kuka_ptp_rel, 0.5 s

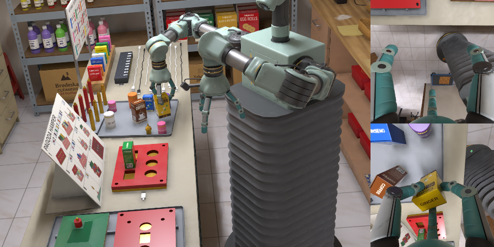R joints 83 93 -84 128 -125 108 71, 300 -448 117, 0 0 -100, -33 95 0, 38, tips 0 -27 146, 23 13 145, -24 15 146. L joints 115 37 -84 107 -112 130 -63, 422 161 329, 0 0 -100, 0 -100 0, 142, tips 0 82 147, 71 -41 147, -71 -41 147. Torso joints 373. Base. Camera 1207 1390 1124, -42 -77 -49, -85 52 -8

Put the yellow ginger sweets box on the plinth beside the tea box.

R: PTP_REL {A1 5.98, A2 -18.86, A3 -1.30, A4 -8.70, A5 -1.75, A6 6.04, A7 -17.44}
R: GRIP(23.7)
L: PTP_REL {A1 -0.05, A2 0.03, A3 -0.08, A4 0.09, A5 0.06, A6 -0.19, A7 0.13}
SET_torso({t1 0.8})
